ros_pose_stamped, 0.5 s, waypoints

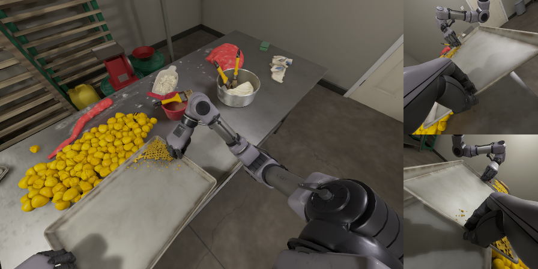R 456 -227 152, 0 18 -98, 0 98 18, 2, tips 14 35 125, 21 52 126, 5 52 125, -11 51 123, -28 48 109. L 455 228 153, 0 -18 -98, 0 98 -18, 2, tips 15 -36 124, 21 -53 126, 5 -53 125, -11 -52 122, -28 -49 109. Base. Head -51 56. Camera 205 -55 732, 35 -43 -83, -78 -63 0
right_pose: {position: {x: 0.4557, y: -0.2267, z: 0.1523}, orientation: {x: -0.002, y: 0.996, z: 0.091, w: 0.000}}
right_gripper: {position: 0.0018}
right_thumb: {thumb_x: 0.0140, thumb_y: 0.0353, thumb_z: 0.1246}
right_index: {index_x: 0.0208, index_y: 0.0518, index_z: 0.1260}
right_middle: {middle_x: 0.0050, middle_y: 0.0524, middle_z: 0.1255}
right_ring: {ring_x: -0.0111, ring_y: 0.0512, ring_z: 0.1225}
right_little: {little_x: -0.0283, little_y: 0.0484, little_z: 0.1088}
left_pose: {position: {x: 0.4552, y: 0.2283, z: 0.1530}, orientation: {x: 0.000, y: 0.996, z: -0.091, w: 0.002}}
left_gripper: {position: 0.0018}
left_thumb: {thumb_x: 0.0149, thumb_y: -0.0363, thumb_z: 0.1239}
left_index: {index_x: 0.0209, index_y: -0.0528, index_z: 0.1259}
left_middle: {middle_x: 0.0050, middle_y: -0.0535, middle_z: 0.1253}
left_ring: {ring_x: -0.0112, ring_y: -0.0522, ring_z: 0.1217}
left_little: {little_x: -0.0284, little_y: -0.0486, little_z: 0.1088}
base: {forward: 0.0000, left: 0.0000, turn_left: 0.000}
head: {pan: -0.890, tilt: 0.978}

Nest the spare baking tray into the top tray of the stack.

right_pose: {position: {x: 0.4551, y: -0.2280, z: 0.1527}, orientation: {x: 0.001, y: 0.996, z: 0.090, w: -0.001}}
right_gripper: {position: 0.0000}
right_thumb: {thumb_x: 0.0208, thumb_y: 0.0774, thumb_z: 0.1017}
right_index: {index_x: 0.0188, index_y: 0.0267, index_z: 0.1135}
right_middle: {middle_x: 0.0050, middle_y: 0.0408, middle_z: 0.1193}
right_ring: {ring_x: -0.0102, ring_y: 0.0447, ring_z: 0.1196}
right_little: {little_x: -0.0286, little_y: 0.0487, little_z: 0.1088}
left_pose: {position: {x: 0.4552, y: 0.2276, z: 0.1534}, orientation: {x: 0.001, y: 0.996, z: -0.089, w: -0.001}}
left_gripper: {position: 0.0002}
left_thumb: {thumb_x: 0.0214, thumb_y: -0.0743, thumb_z: 0.1039}
left_index: {index_x: 0.0189, index_y: -0.0289, index_z: 0.1139}
left_middle: {middle_x: 0.0050, middle_y: -0.0424, middle_z: 0.1197}
left_ring: {ring_x: -0.0102, ring_y: -0.0461, ring_z: 0.1189}
left_little: {little_x: -0.0282, little_y: -0.0485, little_z: 0.1088}
base: {forward: -0.0206, left: -0.1389, turn_left: -0.079}
